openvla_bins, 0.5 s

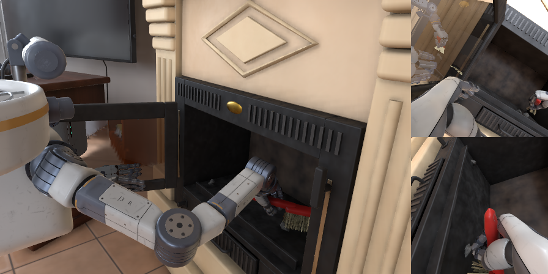R 188 214 886, 44 83 35, -11 -34 93, 0, tips 15 45 123, 20 51 125, 4 48 123, -13 47 121, -28 52 109. L -243 190 1008, 91 31 -28, -41 55 -73, 96, tips 15 12 123, 21 -106 124, 4 -106 125, -13 -107 122, -28 -104 102. Camera 556, 4 -95 -31

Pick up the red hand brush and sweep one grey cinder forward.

129 162 108 137 99 119 0 128 128 128 128 128 128 128 128 128 128 128 128 128 128 128 128 128 128 128 128 128 255 128 128 128 128 128 128 128 128 128 128 128 128 128 128 128
